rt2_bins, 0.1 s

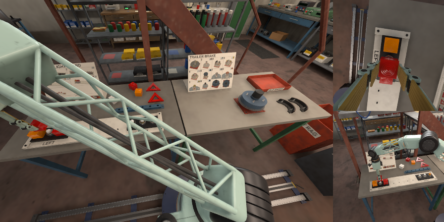R 510 881 149, 0 -1 -100, 100 0 0, 55. Base. Camera 55 200 675, 63 -10 -77, -15 -99 0

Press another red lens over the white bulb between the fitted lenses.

0 128 128 118 128 128 128 189 128 128 128
